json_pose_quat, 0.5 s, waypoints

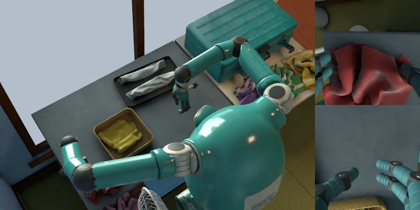R 340 0 914, -4 1 -100, -100 1 4, 26, tips 0 -22 145, 12 21 146, -12 21 147. L 276 535 819, -36 2 -93, 93 -1 -36, 105, tips 0 60 146, 12 -62 147, -12 -62 147. Base. Camera -393 620 2466, 43 -29 -85, -53 -85 2
{"right": {"position": [0.340, 0.000, 0.914], "rotation": [0.013, 0.702, -0.712, -0.016], "gripper": 0.026, "thumb": [0.000, -0.022, 0.145], "index": [0.012, 0.021, 0.146], "middle": [-0.012, 0.021, 0.147]}, "left": {"position": [0.276, 0.535, 0.819], "rotation": [0.135, -0.701, -0.689, 0.123], "gripper": 0.105, "thumb": [0.000, 0.060, 0.146], "index": [0.012, -0.062, 0.147], "middle": [-0.012, -0.062, 0.147]}, "base": [0.000, 0.000, 0.000]}

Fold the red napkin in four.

{"right": {"thumb": [0.000, -0.023, 0.146]}, "left": {"position": [0.306, 0.529, 0.814], "rotation": [0.138, -0.700, -0.688, 0.128], "gripper": 0.117, "thumb": [0.000, 0.072, 0.144], "index": [0.012, -0.063, 0.147], "middle": [-0.012, -0.063, 0.147]}}
